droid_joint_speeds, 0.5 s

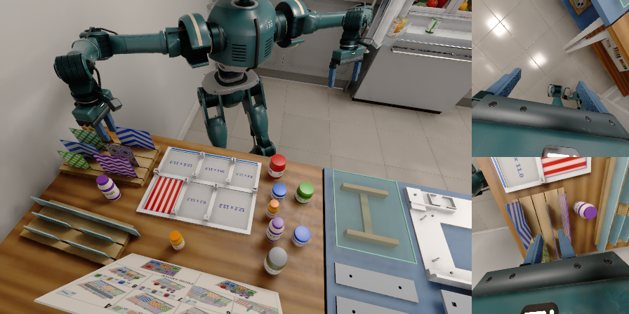R joints 69 101 -54 95 -85 104 -60, 302 -579 191, 2 -1 -100, 82 -57 2, 30. L joints 97 79 -75 135 92 -95 57, 356 292 185, 30 0 -95, 1 -100 0, 110. Torso joints 365. Base. Camera 906 -456 710, -55 29 -78, 42 91 3

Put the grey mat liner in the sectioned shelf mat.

[-0.03, 0.02, -0.05, 0.01, 0.01, -0.06, -0.01, 0.73, 0.00, 0.00, 0.00, 0.00, 0.00, 0.00, 0.00, 0.00, 0.000, 0.000, 0.000, 0.000]
